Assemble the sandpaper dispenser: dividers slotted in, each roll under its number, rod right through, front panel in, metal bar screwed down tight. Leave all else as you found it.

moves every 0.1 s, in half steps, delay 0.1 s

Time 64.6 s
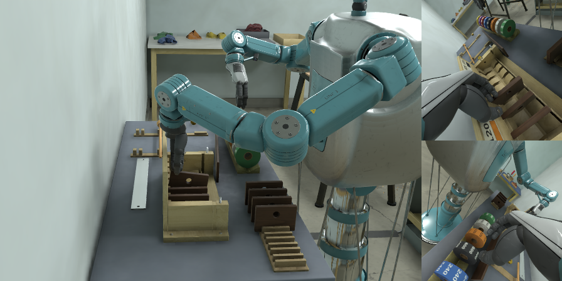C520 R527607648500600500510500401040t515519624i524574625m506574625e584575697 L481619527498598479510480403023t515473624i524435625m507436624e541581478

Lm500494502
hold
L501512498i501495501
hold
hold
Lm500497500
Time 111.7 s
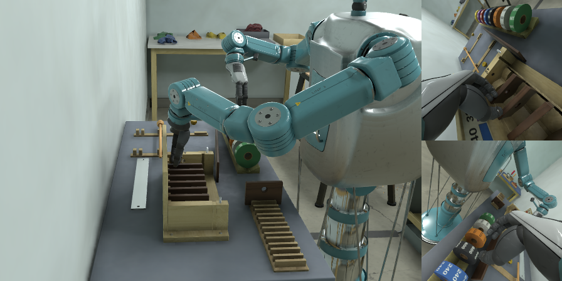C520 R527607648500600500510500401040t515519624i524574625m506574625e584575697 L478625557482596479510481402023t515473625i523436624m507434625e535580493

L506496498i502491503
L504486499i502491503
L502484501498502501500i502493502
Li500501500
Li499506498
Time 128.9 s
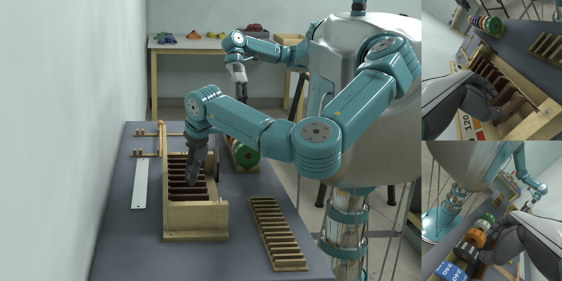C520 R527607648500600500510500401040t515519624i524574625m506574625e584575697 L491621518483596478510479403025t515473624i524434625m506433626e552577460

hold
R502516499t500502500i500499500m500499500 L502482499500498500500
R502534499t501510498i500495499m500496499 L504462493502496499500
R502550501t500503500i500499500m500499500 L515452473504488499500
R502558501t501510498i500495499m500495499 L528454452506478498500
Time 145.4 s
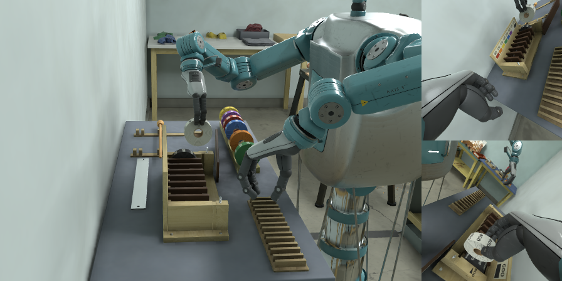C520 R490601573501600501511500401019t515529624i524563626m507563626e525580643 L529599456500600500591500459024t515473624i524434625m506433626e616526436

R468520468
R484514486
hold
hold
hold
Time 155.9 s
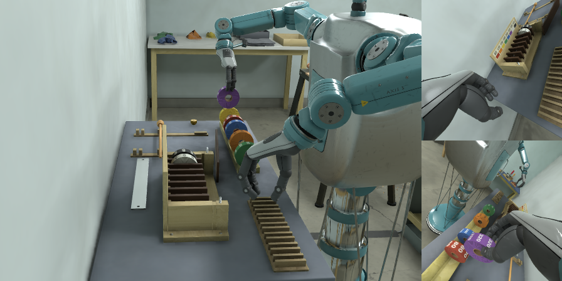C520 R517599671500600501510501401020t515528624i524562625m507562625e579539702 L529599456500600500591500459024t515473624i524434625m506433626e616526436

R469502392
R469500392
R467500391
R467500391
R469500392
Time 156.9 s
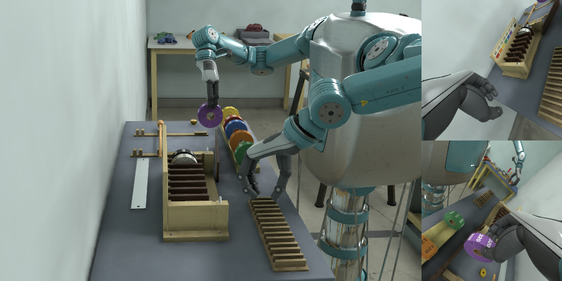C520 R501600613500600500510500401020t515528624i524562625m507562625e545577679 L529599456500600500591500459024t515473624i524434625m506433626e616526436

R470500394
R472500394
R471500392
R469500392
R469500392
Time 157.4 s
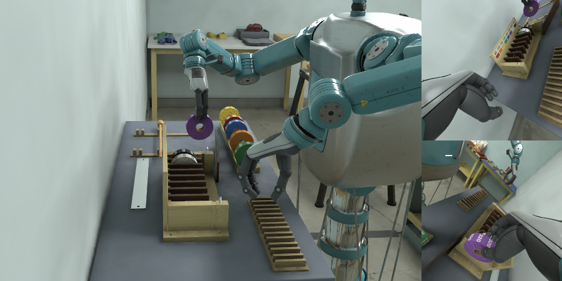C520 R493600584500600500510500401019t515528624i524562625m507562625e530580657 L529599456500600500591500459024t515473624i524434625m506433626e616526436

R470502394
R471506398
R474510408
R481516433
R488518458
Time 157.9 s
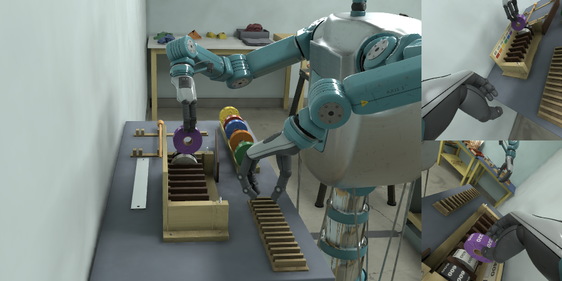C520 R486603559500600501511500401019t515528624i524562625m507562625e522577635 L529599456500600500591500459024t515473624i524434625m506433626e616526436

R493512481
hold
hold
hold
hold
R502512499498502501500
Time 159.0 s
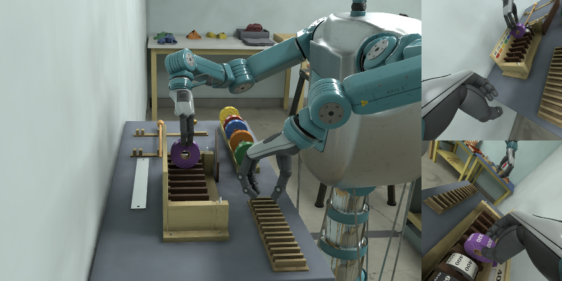C520 R485611557500600499508499400019t515528624i524562625m507562625e524581634 L529599456500600500591500459024t515473624i524434625m506433626e616526436

R500538500
R500542500
R500542500
R500542500
R500532500
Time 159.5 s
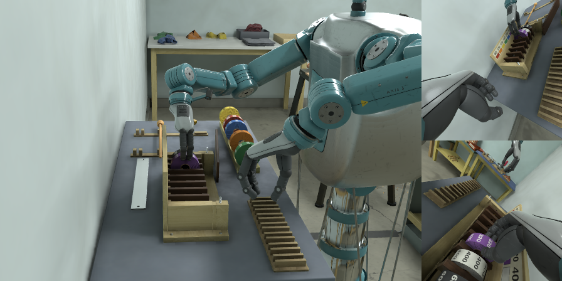C520 R485622557500600499508499400019t515528624i524562625m507562625e527586633 L529599456500600500591500459024t515473624i524434625m506433626e616526436

R500522500
hold
R500504500
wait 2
R500500500t501507499i500496499m500497499
R499498498t501500500i500500501m500499500
R501496498t500499500i500501500m500501500
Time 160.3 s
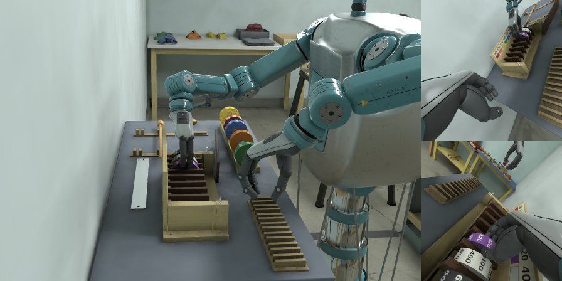C520 R485625557500600499508499400020t515527624i524562625m507563625e527587633 L529599456500600500591500459024t515473624i524434625m506433626e616526436

R501496498t500499500i500502500m500502500
R499496498t500499499i500502499m500502499
Rt500498500i500503500m500503500
Rt500494500i500507500m500507500
hold
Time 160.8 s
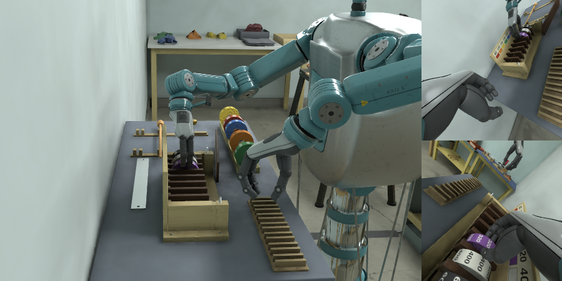C520 R485624556500600499508499400026t515525624i524565625m507566625e527586632 L529599456500600500591500459024t515473624i524434625m506433626e616526436

Ri500505500
hold
Rt500497500
R501490502t501497501
R501470502t501496501
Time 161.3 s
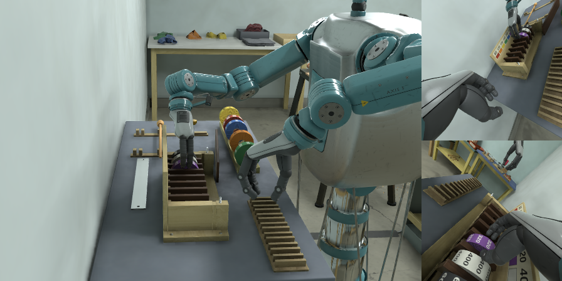C520 R485624556500600499508499400035t515522624i524572625m507572625e527586632 L529599456500600500591500459024t515473624i524434625m506433626e616526436

R504452515e492480521
R516444541t500499500
R529456571t500503500
R537480591
R540496603499498498500
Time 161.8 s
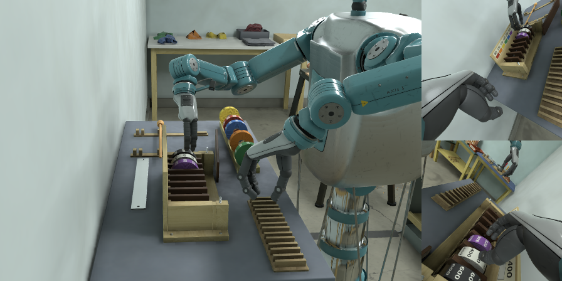C520 R490613567499600499508499400037t516520625i524572625m507572625e529584647 L529599456500600500591500459024t515473624i524434625m506433626e616526436

R541502607
R541500607
R540500605
R540502605
R540502605
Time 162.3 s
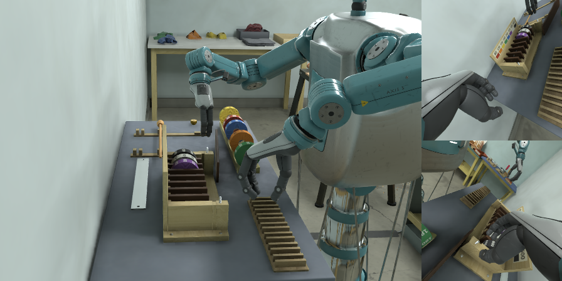C520 R500613595499600499509499400035t516522625i524572625m507572625e543584672 L529599456500600500591500459024t515473624i524434625m506433626e616526436

R541500607502498499500
R541500607
R540500605
R540500605
R540500605
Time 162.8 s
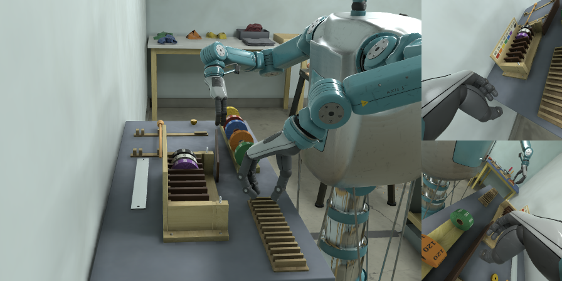C520 R511613623499600499509499400035t516522625i524572625m507572625e563573692 L529599456500600500591500459024t515473624i524434625m506433626e616526436

R540502605
R540502605
R540500605501498498500
R537506600e533362513 Le500502500
R534522590e519396501
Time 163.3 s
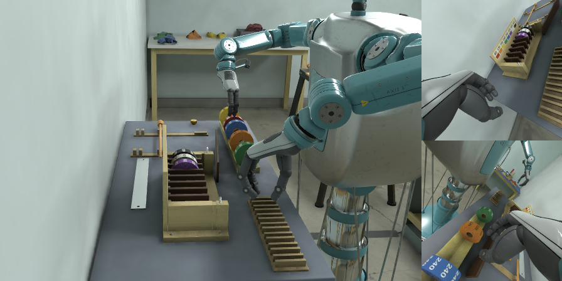C520 R522613651500600500510500401035t516522625i524572625m507572625e578542702 L529599456500600500591500459024t515473624i524434625m506433626e616526436

R526534568e512452499
R514538535
R504530513
R501516502
R500504500
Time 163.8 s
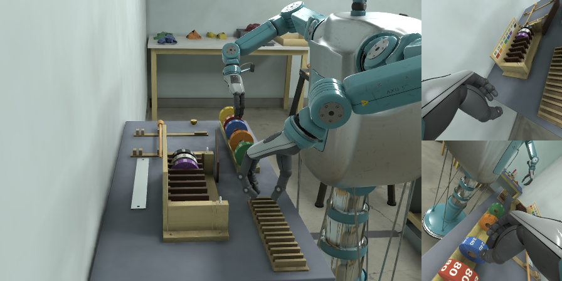C520 R526621663500600499510499401035t516522625i524572625m507572625e579538702 L529599456500600500591500459024t515473624i524434625m506433626e616526436

hold
hold
R502514499501500502500
R502528501
R502532501
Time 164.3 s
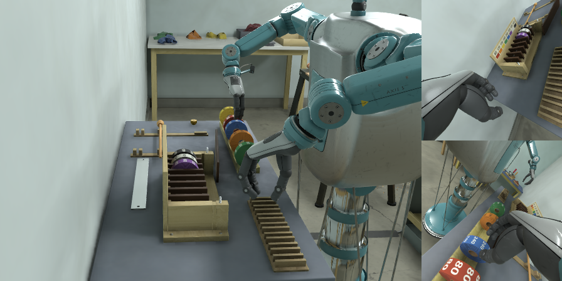C520 R527623663500600500510500401035t516522625i524572625m507572625e579540703 L529599456500600500591500459024t515473624i524434625m506433626e616526436

R501528502
R500516500
hold
hold
Rt499503500i500497500m500497500
Rt499506500i500495500m500495500
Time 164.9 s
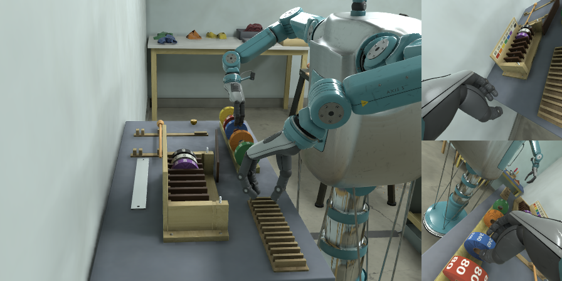C520 R527628663500600500510500401035t516522625i524572625m507572625e579543703 L529599456500600500591500459024t515473624i524434625m506433626e616526436

Ri500495500
Rt500506500i500495500m500495500
Rt500505500i500495500m500495500
Rt500505500i500495500m500495500
Rt500502499i500499500m500499500
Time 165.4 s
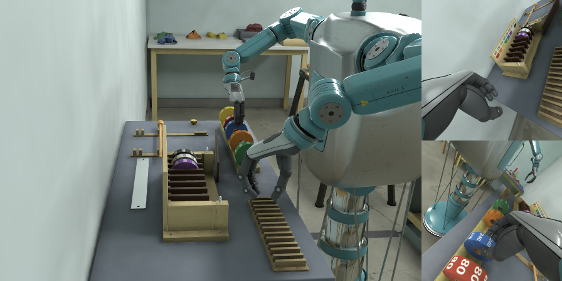C520 R527628663500600500510500401022t515528625i524565626m507565626e579543703 L529599456500600500591500459024t515473624i524434625m506433626e616526436

Rt501507498i499498499m499498499
Rt501513496i499495498m499496498
Rt501516495i499493498m499494497
hold
Ri499492498m500493497
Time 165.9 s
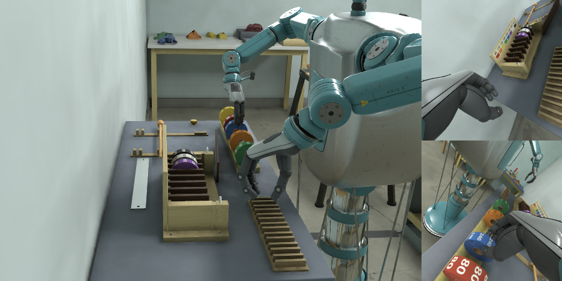C520 R527628663500600500510500401019t515530624i524565625m506565625e579543703 L529599456500600500591500459024t515473624i524434625m506433626e616526436

hold
hold
R500486500
R500468500
R500446500
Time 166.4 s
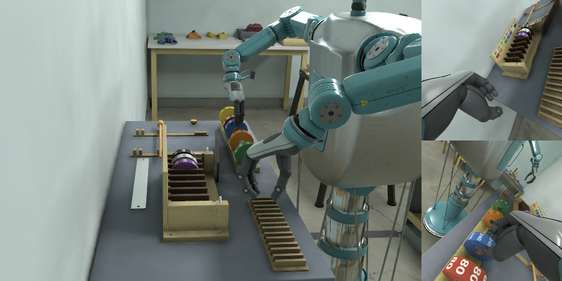C520 R527625663500600500510500401019t515530624i524564625m506565625e579540703 L529599456500600500591500459024t515473624i524434625m506433626e616526436

R499428498
R500416500
R499414496
R491422477
R485436454
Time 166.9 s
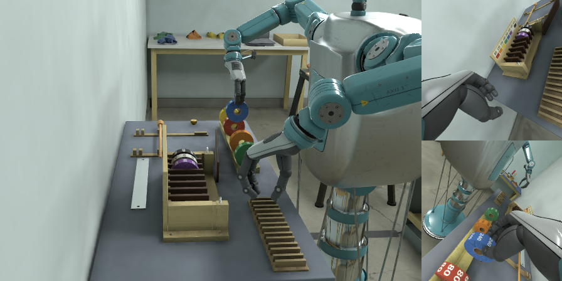C520 R526604661499600500510500401019t515530624i524564625m506565625e582527701 L529599456500600500591500459024t515473624i524434625m506433626e616526436

R479464442e482518501
R477488436e475556507
R477500434499498498500e474626512 Le502500499
R478502438498500501500e470680498
R477502442e466666483
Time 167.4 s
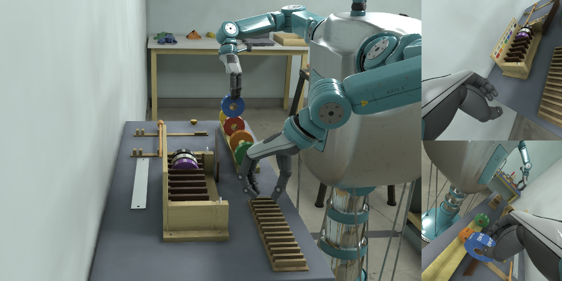C520 R521600645501600500511500401019t515530624i524564625m506565625e577550702 L529599456500600500591500459024t515473624i524434625m506433626e616526436

R471496435e447610469
R473498429
R469500413500500500500
R466500402
R462500396
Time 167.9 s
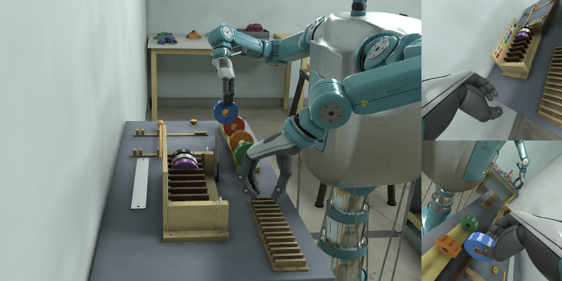C520 R513600624500600500511500401019t515530624i524564625m506565625e559574690 L529599456500600500591500459024t515473624i524434625m506433626e616526436

R464500396
R464500398
R465502400
R465502400
R464500398
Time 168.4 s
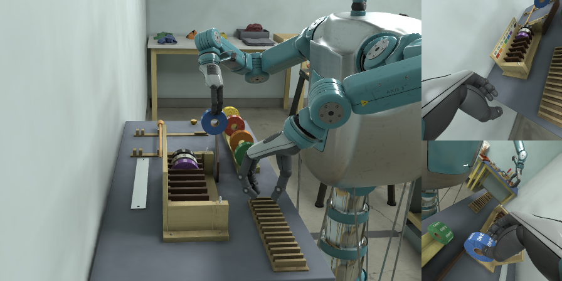C520 R503600597500600500511500401019t515530624i524564625m506565625e539582669 L529599456500600500591500459024t515473624i524434625m506433626e616526436

R464500398
R465500400
R465500400
R463500398
R463502398
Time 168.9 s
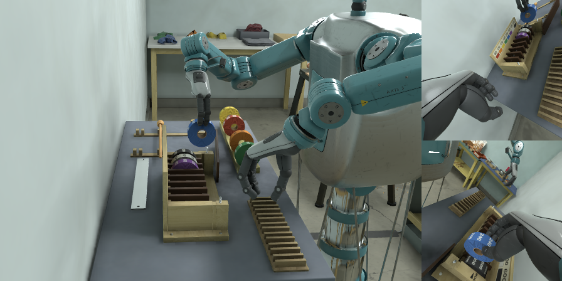C520 R494600570500600500511500401019t515530624i524564625m506565625e526581646 L529599456500600500591500459024t515473624i524434625m506433626e616526436

R466504404
R468510409
R473514427
R481516449
R488514472
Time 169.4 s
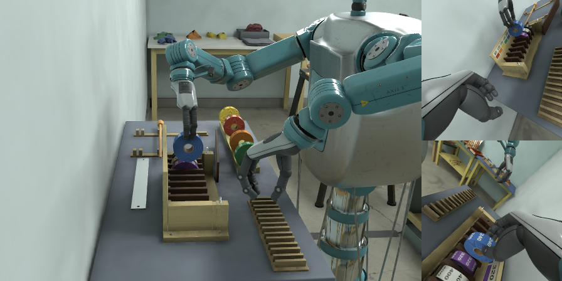C520 R487603548500600500511500401019t515530624i524564625m506565625e522576626 L529599456500600500591500459024t515473624i524434625m506433626e616526436

R495508489
hold
R501500502
hold
hold
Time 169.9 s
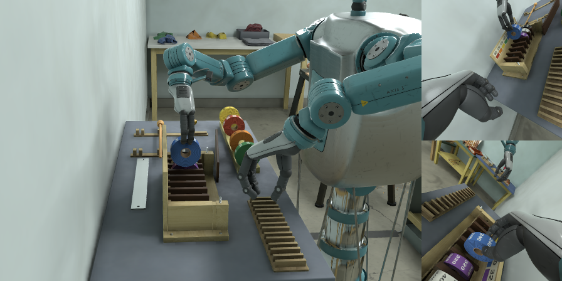C520 R486604547500600500511500401019t515530624i524564625m506565625e522577624 L529599456500600500591500459024t515473624i524434625m506433626e616526436

Rt502513496
R501506502
R501518502498502499500
R502526501496502499500
R501526502
R500528500
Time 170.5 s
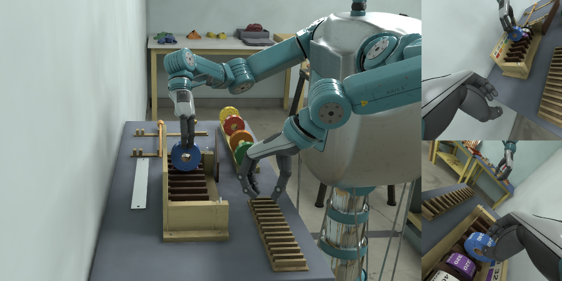C520 R486609547500600498510498400019t515530624i524564625m506564625e523580626 L529599456500600500591500459024t515473624i524434625m506433626e616526436

R500532500
R502538499
R500542500
R500542500
R500540500
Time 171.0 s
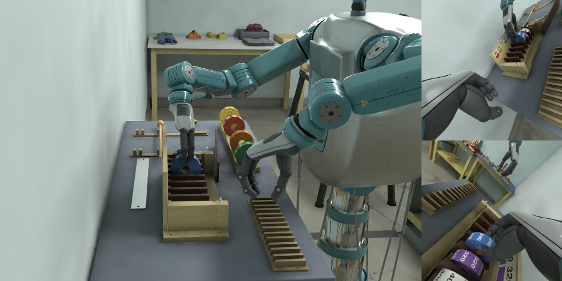C520 R486619547500600498510498400019t515530624i524564625m506564625e526584625 L529599456500600500591500459024t515473624i524434625m506433626e616526436

R500536500
R500528500
R500514500
R500506500
hold
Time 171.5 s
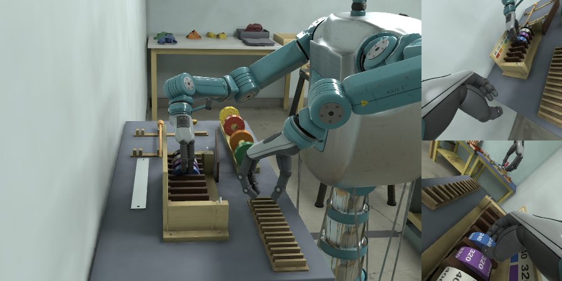C520 R486625547500600498510498401019t515530624i524564625m506564625e527586625 L529599456500600500591500459024t515473624i524434625m506433626e616526436

hold
R500500500t500510498i499494498m500495498
R499498498t500503499i500498499m500498499
R499496498t500499500i500501500m500501500
R501494496i500502500m500502500
R501494498t500499500i500502500m500502500
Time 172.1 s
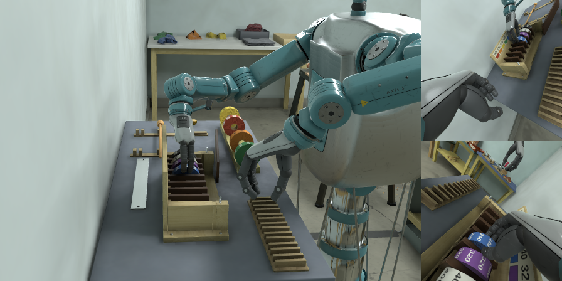C520 R486625547500600498510498400023t515528624i524565625m507566625e527586624 L529599456500600500591500459024t515473624i524434625m506433626e616526436

Rt500498500i500503500m500502500
Rt500494500i500506500m500505500
hold
hold
Rt501496500m500502500
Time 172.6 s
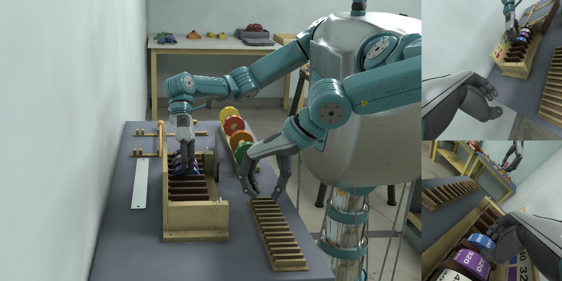C520 R486624547500600498510498400032t515524624i524572625m507571625e527586624 L529599456500600500591500459024t515473624i524434625m506433626e616526436

hold
R498490501t501496500
R500472500t501496501
R510454512t500496501
R526446532t500500501
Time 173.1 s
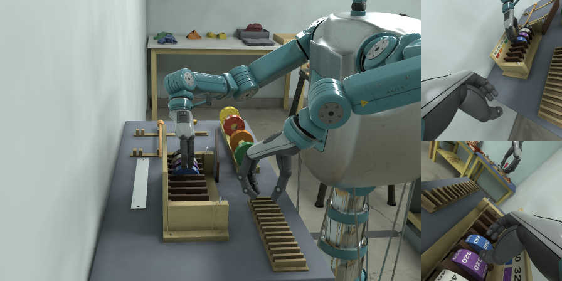C520 R487619547500600498510498400037t516520625i524572625m507572625e526584626 L529599456500600500591500459024t515473624i524434625m506433626e616526436

R543456554t500502500
R558478571
R567496581
R570502584501498498500
R570500584
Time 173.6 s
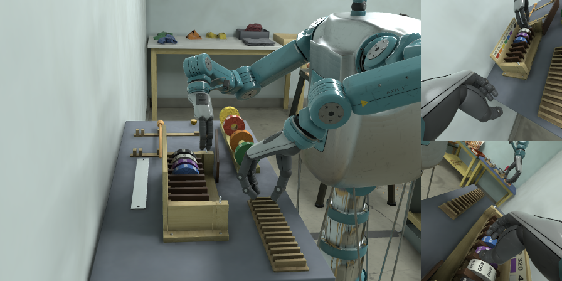C520 R502613566500600498510498400036t516521625i524572625m507572625e532589647 L529599456500600500591500459024t515473624i524434625m506433626e616526436

R570500584502500499500
R570502584502500499500
R570502584
R570502584501498498500
R568502585
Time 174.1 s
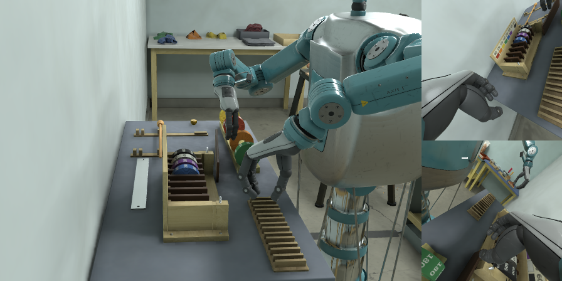C520 R520613588499600499510499401036t516521625i524572625m507572625e547590671 L529599456500600500591500459024t515473624i524434625m506433626e616526436

R564510577
R557524567502500499500e570464576
R541536549
R520540526
R505530509
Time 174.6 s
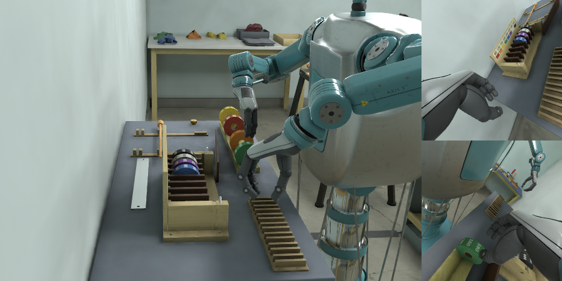C520 R533619603499600500510500401036t516521625i524572625m507572625e563583687 L529599456500600500591500459024t515473624i524434625m506433626e616526436

R501514502
R500504500
hold
hold
R500514500
R502528499501498498500
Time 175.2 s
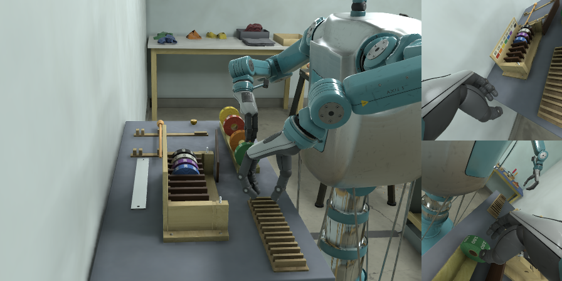C520 R533621604499600500510500401036t516521625i524572625m507572625e564584687 L529599456500600500591500459024t515473624i524434625m506433626e616526436

R502532499
R500526500500500500500
R500516500
hold
hold
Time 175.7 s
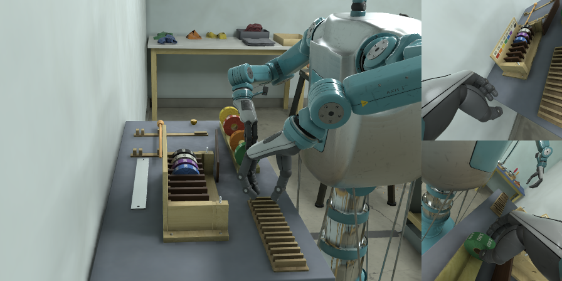C520 R533628604500600500511500401036t516521625i524572625m507572625e565585687 L529599456500600500591500459024t515473624i524434625m506433626e616526436

hold
Rt499506500i500495500m500495500
hold
Ri500495500m500495500
Rt500505500i500495500m500495500
Rt500505500i500495500m500495500
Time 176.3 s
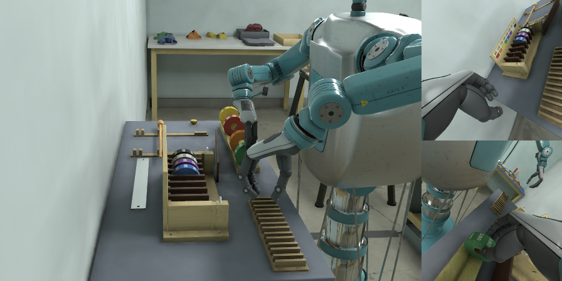C520 R533628604500600500511500401024t515528625i524566625m507566625e565585687 L529599456500600500591500459024t515473624i524434625m506433626e616526436

Rt500505500i500495500m500495500
Rt500503499i500499500m500499500
Rt501509497i499497498m500497498
Rt501515495i499494498m499495497
Ri499493498m499494497
Rt501514496i499492498m499493498
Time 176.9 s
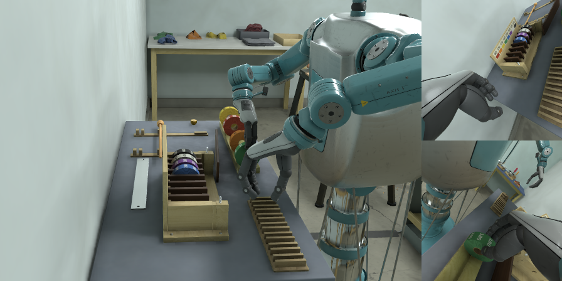C520 R533628604500600500511500401020t515530624i524565625m506565625e565585687 L529599456500600500591500459024t515473624i524434625m506433626e616526436

hold
hold
R500484500m500493497
R500466500
R500444500
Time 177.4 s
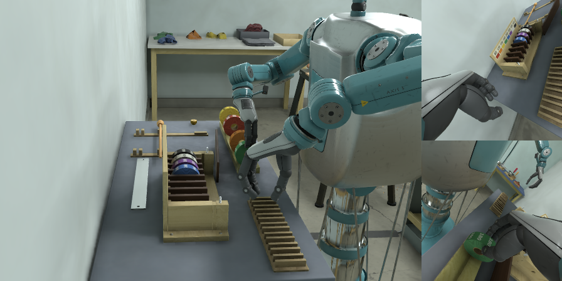C520 R533624604500600500511500401019t515530624i524564625m506564625e564584687 L529599456500600500591500459024t515473624i524434625m506433626e616526436

R500426500
R500414500
R496412495
R483424476
R467440451
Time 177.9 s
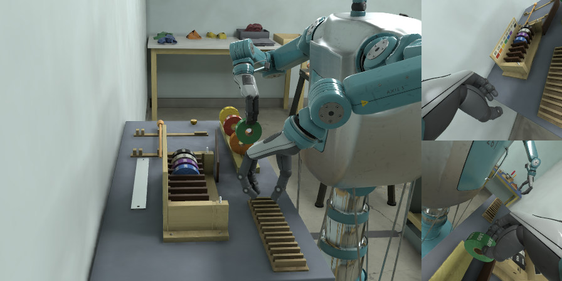C520 R531604602500600500511500401019t515530624i524564625m506564625e555580685 L529599456500600500591500459024t515473624i524434625m506433626e616526436

R450468429
R440490415
R437500410
R436502408
R436502408
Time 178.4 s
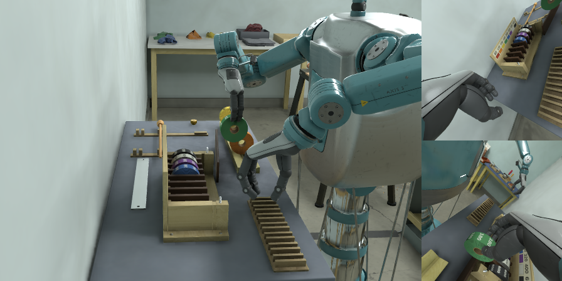C520 R516600580501600501511501401019t515530624i524564625m506564625e535584662 L529599456500600500591500459024t515473624i524434625m506433626e616526436

R436502408
R436504408
R436504408
R436502408
R437504410
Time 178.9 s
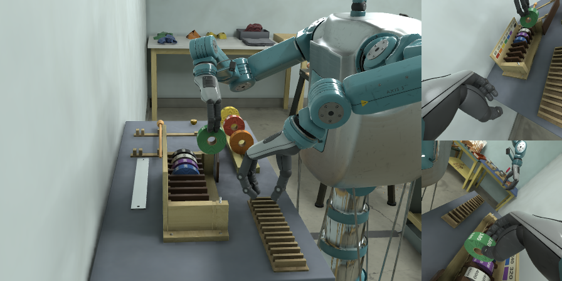C520 R500600556501600501511501401019t515530624i524564625m506564625e524580636 L529599456500600500591500459024t515473624i524434625m506433626e616526436

R438508414
R444512422
R458516441
R473520464
R485516485
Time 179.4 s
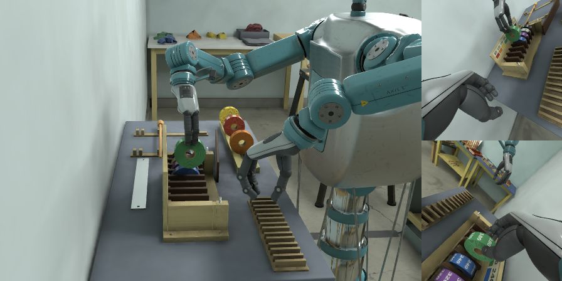C520 R488603538501600501511501401019t515530624i524564625m506564625e521573617 L529599456500600500591500459024t515473624i524434625m506433626e616526436

hold
hold
hold
R498512501498502501500
R498526501496502501500
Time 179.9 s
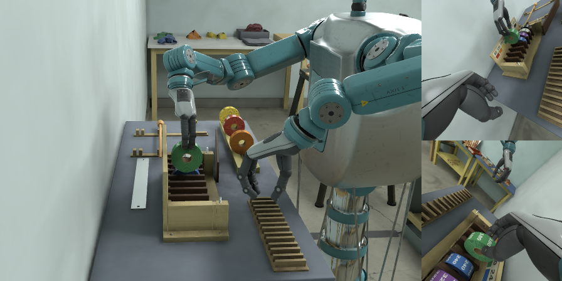C520 R487605537500600500510500401019t515530624i524564625m506564625e522574617 L529599456500600500591500459024t515473624i524434625m506433626e616526436

R500530500
R500526500
R500528500
R500534500
R500538500
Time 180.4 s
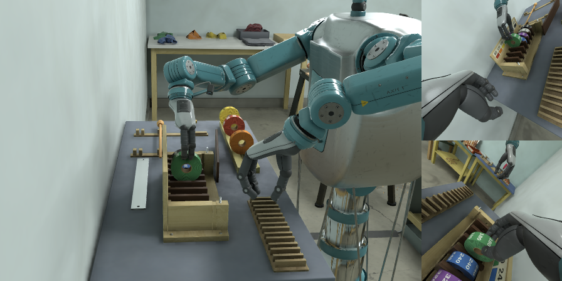C520 R487613537500600499510499401019t515530624i524564625m506564625e523578617 L529599456500600500591500459024t515473624i524434625m506433626e616526436

R500542500
R500544500
R500542500
R500532500
R500520500
